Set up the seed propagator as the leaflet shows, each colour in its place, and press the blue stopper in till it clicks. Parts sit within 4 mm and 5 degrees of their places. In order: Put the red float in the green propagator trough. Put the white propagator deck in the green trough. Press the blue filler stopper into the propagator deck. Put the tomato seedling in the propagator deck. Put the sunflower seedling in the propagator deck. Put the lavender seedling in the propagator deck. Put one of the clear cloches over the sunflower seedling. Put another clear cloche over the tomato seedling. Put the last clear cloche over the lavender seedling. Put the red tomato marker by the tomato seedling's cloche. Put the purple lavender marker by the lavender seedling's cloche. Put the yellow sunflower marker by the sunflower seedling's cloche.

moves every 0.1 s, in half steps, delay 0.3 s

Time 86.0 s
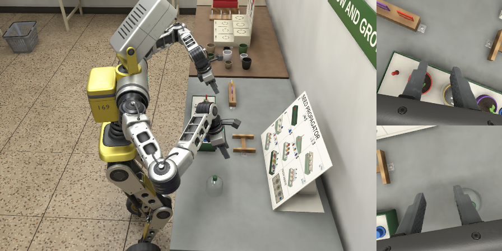C541 R538726468538593499498500400042e484685406 L538727576543590505512500401035e486683640

L577518576
L577518576500500500500
L576518573e510500492
L577518571500502500500
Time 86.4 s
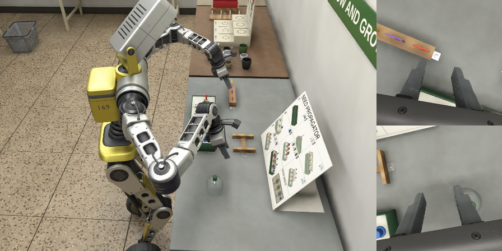C541 R538726468538593499498500400042e484685406 L553730590542591504511500401039e483685642

L576516570500502500503
L565516561
L553512550500500500500
L537508535
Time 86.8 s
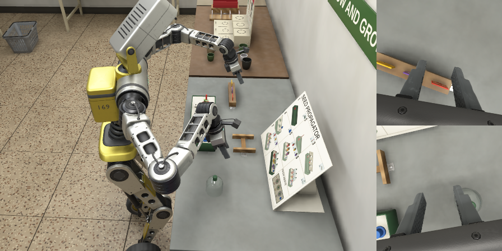C541 R538726468538592499498500400042e484685406 L572735609541591504511500401039e487686639

L524506518
L512502508
hold
hold
